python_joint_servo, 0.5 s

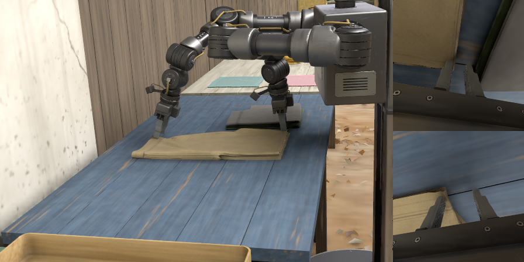R joints 98 -1 -121 64 -59 0 -12, 686 -70 30, 35 -5 -93, -16 -99 -1, 52. L joints 93 -17 -101 118 -66 -5 38, 247 -105 28, -11 -17 -98, -9 -98 18, 22. Torso joints 640. Base. Camera 296 1840 580, 13 -95 -27, -99 -11 -7
right.servo_j([1.709, -0.019, -2.119, 1.125, -1.032, -0.001, -0.201])
right.gripper.move(0.052)
left.servo_j([1.624, -0.300, -1.767, 2.058, -1.158, -0.092, 0.658])
left.gripper.move(0.022)
torso.move(0.640)
base.move(0.000, 0.000, 0.000)

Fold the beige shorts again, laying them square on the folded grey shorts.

right.servo_j([1.763, 0.035, -2.095, 1.211, -1.066, -0.001, -0.188])
left.servo_j([1.688, -0.316, -1.701, 2.057, -1.187, -0.012, 0.695])
